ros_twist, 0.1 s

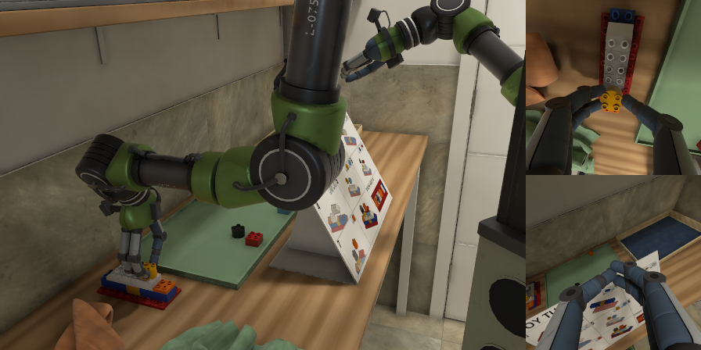R 480 -86 371, 79 26 -56, 27 -96 -6, 0, tips 0 -4 145, 12 4 146, -12 5 146. L 410 421 68, -9 5 -99, 67 -74 -9, 21, tips 0 19 144, 12 -19 146, -12 -21 146. Base. Camera -352 517 544, 84 -39 -38, -43 -90 -4

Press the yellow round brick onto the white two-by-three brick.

right_twist: {linear: {x: -0.007, y: -0.006, z: 0.002}, angular: {x: 0.00, y: 0.00, z: 0.00}}
right_gripper: {position: 0.000}
right_thumb: {thumb_x: 0.000, thumb_y: 0.000, thumb_z: 0.000}
right_index: {index_x: 0.000, index_y: 0.000, index_z: 0.000}
right_middle: {middle_x: 0.000, middle_y: 0.000, middle_z: 0.000}
left_twist: {linear: {x: -0.004, y: -0.004, z: -0.023}, angular: {x: 0.00, y: 0.00, z: 0.00}}
left_gripper: {position: 0.007}
left_thumb: {thumb_x: 0.000, thumb_y: 0.000, thumb_z: 0.000}
left_index: {index_x: 0.000, index_y: 0.000, index_z: 0.000}
left_middle: {middle_x: 0.000, middle_y: 0.000, middle_z: 0.000}
cmd_vel: {linear: {x: 0.000, y: 0.000}, angular: {z: 0.00}}
